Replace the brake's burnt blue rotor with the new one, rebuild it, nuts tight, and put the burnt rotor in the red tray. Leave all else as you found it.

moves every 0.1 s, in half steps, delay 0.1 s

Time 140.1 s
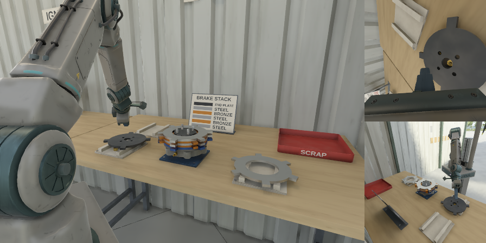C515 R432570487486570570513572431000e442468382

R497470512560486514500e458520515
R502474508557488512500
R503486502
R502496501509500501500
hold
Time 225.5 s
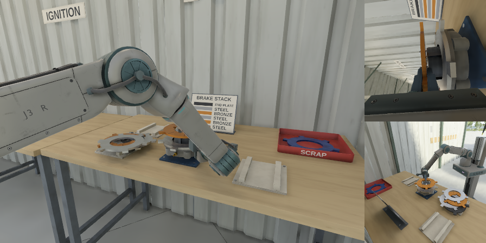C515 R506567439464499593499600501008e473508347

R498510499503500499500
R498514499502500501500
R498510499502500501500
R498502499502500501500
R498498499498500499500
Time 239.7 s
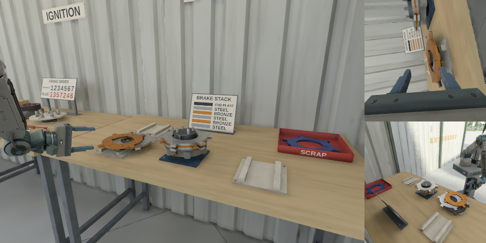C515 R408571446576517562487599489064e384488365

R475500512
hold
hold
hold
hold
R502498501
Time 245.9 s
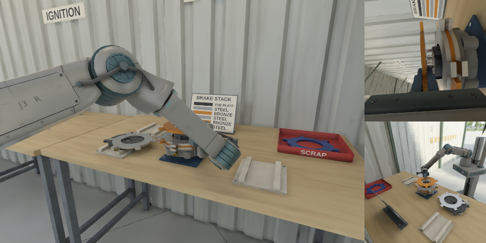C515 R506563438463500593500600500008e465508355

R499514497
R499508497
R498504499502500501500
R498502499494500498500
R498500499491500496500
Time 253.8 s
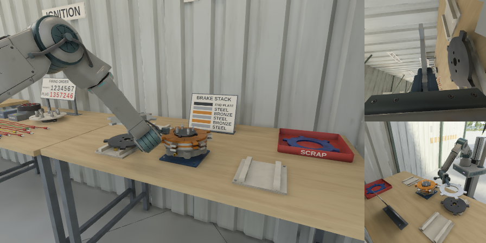C515 R451558460464502593500600498008e432487364

R588482422509544501500e508464474
R602494419506550502500e510474478
R617500434506556502500e513486485
R623500453507558500500e513498494
R613498472507554500500e508506503
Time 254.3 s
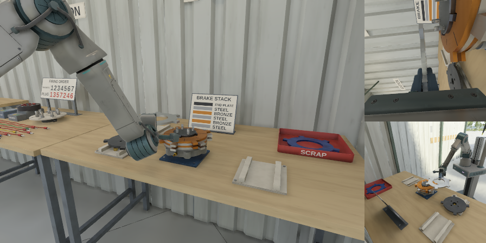C515 R478556441512501599499600499008e433480358

R592500485506544499500
R557506495507528497500
R530512498507514497500
R510510499
hold
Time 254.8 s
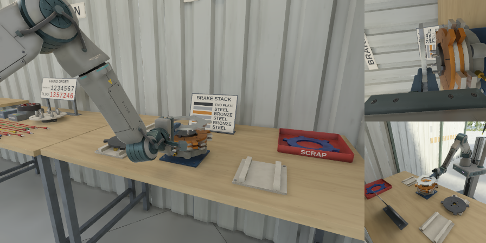C515 R496560438541502591499600499008e434483360

hold
R497490501508500496500
R499492502511500495500
R500492500
hold
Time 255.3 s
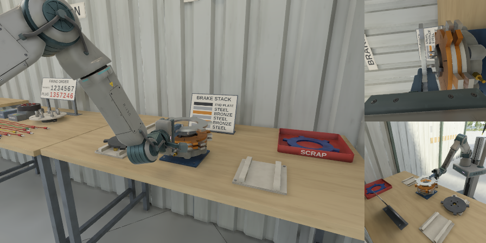C515 R496560438541500591500600501008e435484360

hold
R498492499508500496500
R498496499
R498504496
R498510496
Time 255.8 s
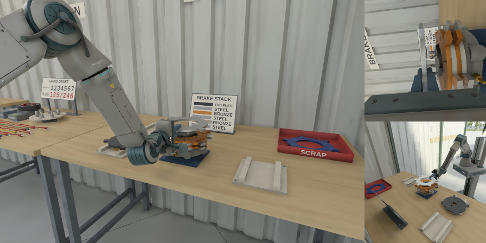C515 R496560438541499591500600501008e435484361

R499512497
R500508500504500498500
R500506500503500499500
R498502499500500500500
R499500497500500500500
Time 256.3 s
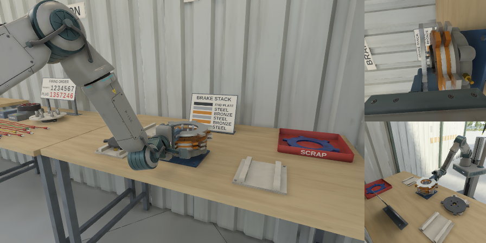C515 R496565438541502591499600499008e436486362

R499496497500500500500
R498496499499500502500
R498496499500500500500
R498494499
hold
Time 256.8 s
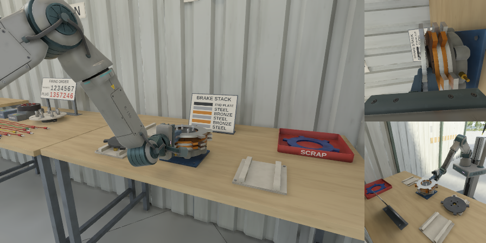C515 R496566438541508591496600492008e435484361

hold
R499498497500500500510
hold
R499502497500500500500
hold
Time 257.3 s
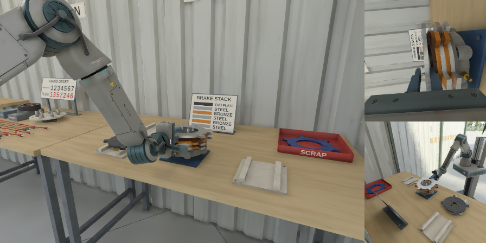C515 R496565438541509591496600492018e435483360

R499506497
R495500489
R491492482e491488496
R490488476500500500500e490484493
R490490476e494484491
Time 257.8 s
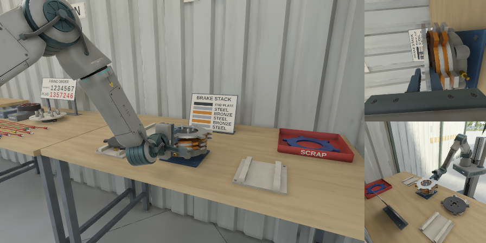C515 R495564436541509591496600492019e434482360

R489494473496500502500e493482488
R490496476493500503500
R490496479489498505500
R493500481486500507503
R496502485479500510500
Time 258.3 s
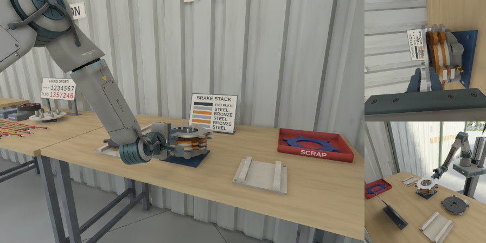C515 R492564431540516590493599485019e432476356

R493506488472500513500
R494508491472500513500
R497510493476500510500
R499508494483500508500
R497506491492500504500
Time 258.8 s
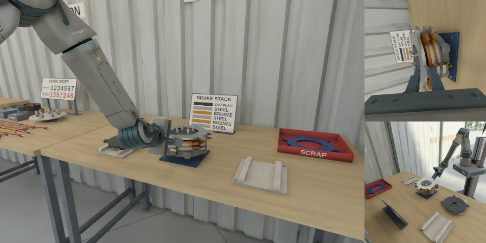C515 R491567428538540584484592463023e431469350

R490504479
R480500469499500502500e486488493
R455484482496504502500
R426470499492508504478
R402456509489512505500
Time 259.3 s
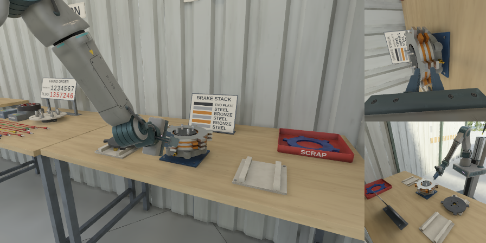C515 R484566424538544581481590460022e423463346

R397452510486514507500
R411460507473510515500
R433470503457508524500
R461478500446504531500
R479486495439502536500
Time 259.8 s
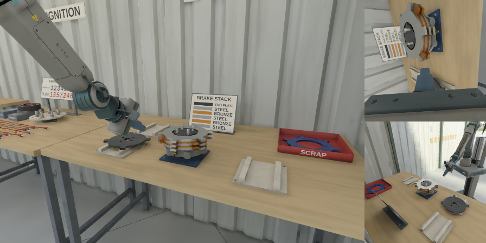C515 R462555426537568563465573441000e409453334

R496490492436502539500
R497490491434500540500
R492490490434498540500
R493488488438500538500
R498492492462500525500
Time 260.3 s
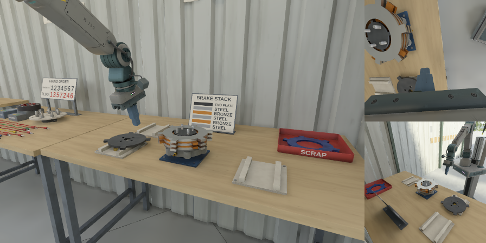C515 R459552424510598517450520416000e420458341

hold
R501500496497500501500
hold
hold
hold
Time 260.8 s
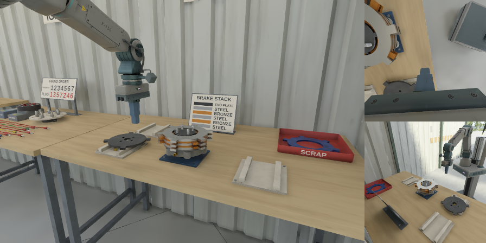C515 R459551423500600500449500414000e424464348

hold
B504500500
B514500499
B528500499
B541500499
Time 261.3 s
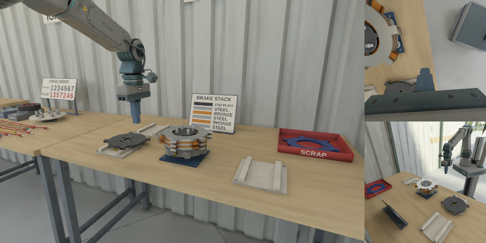C515 R461551424500600500449500414000e426464349

B552500498
B559500498
B561500498
B559500498
B553500498
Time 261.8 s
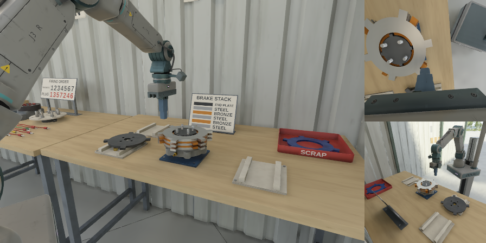C515 R487551442500600500448500415000e454464368

B543500498
B531500499
B517500499
hold
hold
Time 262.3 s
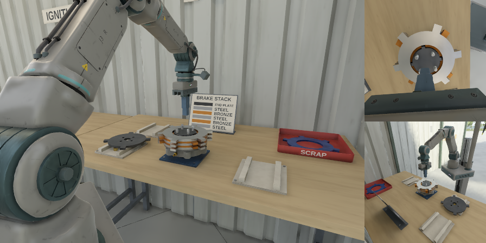C515 R503551452500600500447500415000e466464376

hold
hold
hold
hold
R476504510500492500500
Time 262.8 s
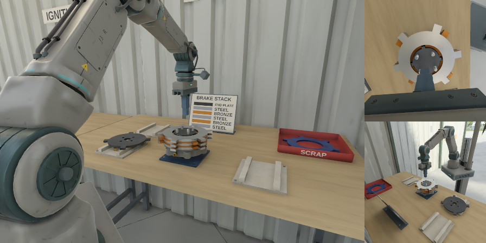C515 R502551452500600500447500415000e466464376

R448508523500484500500
R418512536500476500500
R401514544500468500500
R393516548500466500500
R389520551500466500500
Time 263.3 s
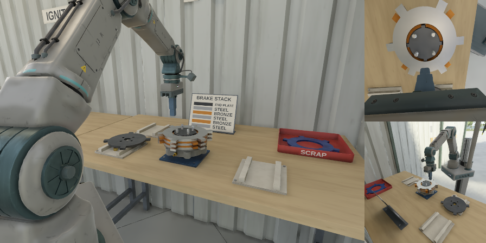C515 R484554460500600500466500406000e458467381

R390526549500468500500
R391534547500472500500
R396542548502478501500
R399550546502484501500
R403560544500488500500
